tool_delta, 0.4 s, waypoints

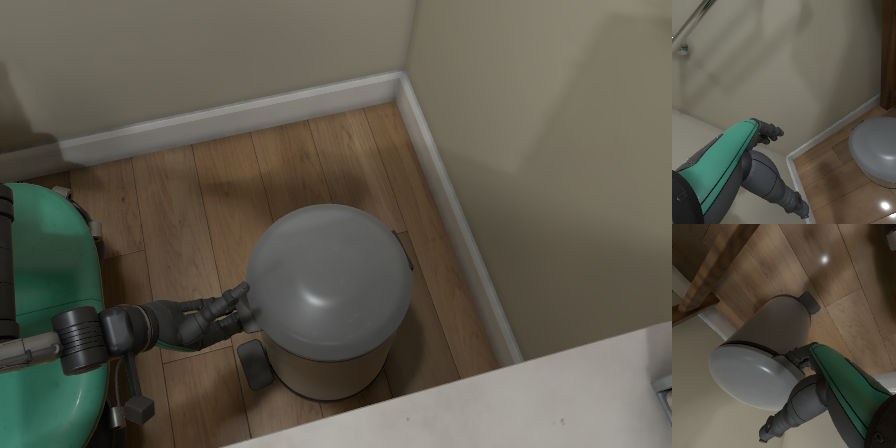R -112 810 266, 85 9 51, -7 100 -5, 96, tips 15 -12 123, 21 107 124, 4 106 125, -13 107 122, -28 104 102. L -87 446 529, 0 100 0, -96 0 -27, 96, tips 15 12 123, 21 -106 124, 4 -106 125, -13 -107 122, -28 -104 102. Camera 1211, 2 90 44, 100 -2 0

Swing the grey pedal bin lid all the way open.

R500433500506492500500t500500500i500499500 L500500500
